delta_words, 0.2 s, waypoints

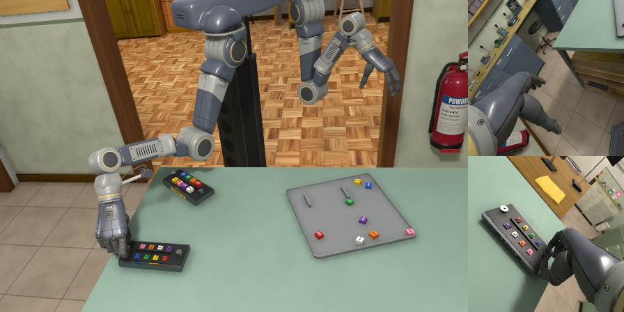R -371 746 732, 0 100 1, 11 1 -99, 9, tips 18 30 106, 17 65 108, 6 43 74, -10 41 65, -21 40 59. L 419 637 1274, 0 100 0, -73 0 69, 96, tips 15 12 123, 21 -106 124, 4 -106 125, -13 -107 122, -28 -104 102. Base. Camera 775, -7 55 83, 99 12 0

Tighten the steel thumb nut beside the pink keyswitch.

R down 1 near 1 ccw 19 close 1t500500500i500500500m500500500r500500500l501500500 L right 0 B500500500
